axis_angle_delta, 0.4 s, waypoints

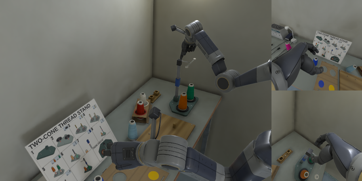R 627 -476 332, 24 0 -97, 18 -98 5, 44, tips 15 17 125, 23 76 125, 6 76 126, -10 41 64, -21 39 58. L 501 300 320, 42 -56 -71, -80 -60 0, 57, tips 15 -10 124, 24 -83 126, 6 -83 125, -10 -40 66, -22 -39 59. Base. Camera 178 720 865, 47 -71 -53, -84 -54 -2

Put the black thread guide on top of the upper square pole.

right position: -9.0 -1.2 2.7; rotation: 0.23 -0.97 0.00 7.9; thumb: 0.0 0.0 0.0; index: 0.0 0.1 0.0; middle: 0.0 0.0 0.0; ring: 0.0 -0.1 0.1; little: 0.0 0.0 0.1
left position: -0.1 0.0 0.1; rotation: 0.96 0.16 0.25 0.1; gripper: 5.8; thumb: 0.0 0.0 0.0; index: 0.0 0.0 0.0; middle: 0.0 0.0 0.0; ring: 0.0 0.0 0.0; little: 0.0 0.0 0.0
base: 0.0 0.0 0.0
